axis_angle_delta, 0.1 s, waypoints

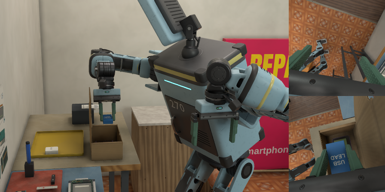R 381 -170 154, 18 41 -89, 91 -41 -1, 39. L 334 400 253, -1 0 -100, 94 -35 -1, 110. Base. Camera 1110 1173 693, -54 -80 -28, -83 56 2

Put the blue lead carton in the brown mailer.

right position: 1.4 1.5 -4.2; rotation: -0.21 -0.95 -0.25 0.4; gripper: 2.9
left position: 0.0 0.0 -0.1; rotation: 0.25 -0.43 -0.87 0.1
base: 0.0 0.0 0.0
